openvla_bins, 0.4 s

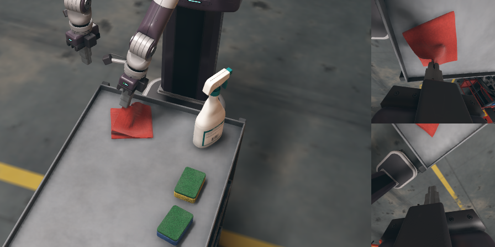R -318 -206 1712, -2 67 74, -67 53 -51, 0. L -188 -67 1656, -30 69 66, -38 55 -75, 3. Camera 2096, 6 -65 -75

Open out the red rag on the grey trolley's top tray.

138 139 122 128 122 122 62 143 125 118 108 154 168 15
